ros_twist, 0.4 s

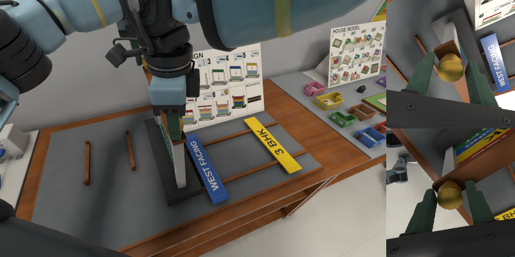R 421 118 310, 0 -1 -100, 97 26 0, 39. L 661 294 309, 0 0 -100, -4 -100 0, 42. Base. Head 15 46. Camera 189 21 559, 67 18 -72, 26 -97 0

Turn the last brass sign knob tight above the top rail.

right_twist: {linear: {x: -0.001, y: 0.000, z: -0.001}, angular: {x: 0.01, y: 0.00, z: 0.10}}
right_gripper: {position: 0.042}
left_twist: {linear: {x: -0.001, y: 0.000, z: 0.000}, angular: {x: 0.00, y: 0.00, z: 0.09}}
left_gripper: {position: 0.042}
cmd_vel: {linear: {x: 0.000, y: 0.000}, angular: {z: 0.000}}
head: {pan: 0.00, tilt: 0.00}
